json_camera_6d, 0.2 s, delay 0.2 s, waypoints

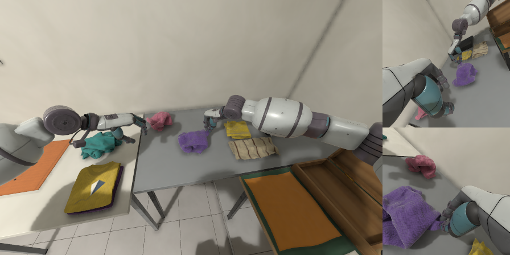R 111 5 782, -3 71 70, -49 -62 61, 0, tips 22 48 153, 32 65 155, 7 64 154. L -246 38 585, 24 57 79, -73 64 -24, 40, tips 21 -28 153, 30 -88 155, 6 -88 154. Base. Head -10 42. Camera 1414, 0 -74 -67
{"right": {"position": [0.111, 0.005, 0.782], "rotation": [-0.871, 0.329, -0.365, -0.490, -0.620, 0.612], "gripper": 0.000, "thumb": [0.022, 0.048, 0.153], "index": [0.032, 0.065, 0.155], "middle": [0.007, 0.064, 0.154]}, "left": {"position": [-0.246, 0.038, 0.585], "rotation": [0.644, 0.517, -0.563, -0.727, 0.642, -0.243], "gripper": 0.040, "thumb": [0.021, -0.028, 0.153], "index": [0.030, -0.088, 0.155], "middle": [0.006, -0.088, 0.154]}, "base": [0.000, 0.000, 0.000], "head": [-0.175, 0.734]}

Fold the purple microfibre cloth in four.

{"right": {"position": [0.111, -0.016, 0.763], "rotation": [-0.883, 0.316, -0.348, -0.470, -0.616, 0.632], "gripper": 0.000, "thumb": [0.025, 0.084, 0.137], "index": [0.028, 0.043, 0.144], "middle": [0.007, 0.054, 0.148]}, "left": {"position": [-0.246, 0.038, 0.585], "rotation": [0.644, 0.517, -0.563, -0.728, 0.642, -0.243], "gripper": 0.040, "thumb": [0.021, -0.028, 0.153], "index": [0.030, -0.088, 0.155], "middle": [0.006, -0.088, 0.155]}, "base": [0.000, 0.000, 0.000], "head": [-0.176, 0.735]}
